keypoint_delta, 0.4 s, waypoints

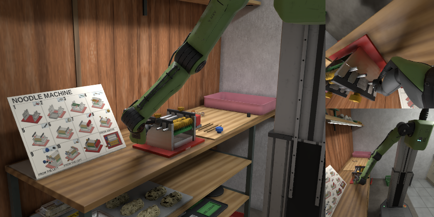R -68 363 1257, 17 -9 98, -16 98 12, 6, tips 16 33 124, 16 63 125, 7 45 63, -10 43 56. Base. Camera 469, 0 22 98, 100 0 0

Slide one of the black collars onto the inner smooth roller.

R506501509499503500501491499t501516494i503484495m500500500r500500500 B500500500
